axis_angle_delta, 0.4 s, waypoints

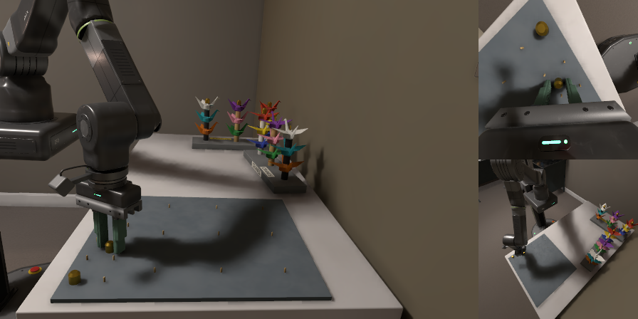R 425 -459 24, 0 0 -100, -88 48 0, 30. Base. Camera 598 -1026 381, 9 95 -31, 99 -7 7

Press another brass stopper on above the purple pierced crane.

position: 0.0 0.0 0.0; gripper: 0.0
base: 0.0 0.0 0.0
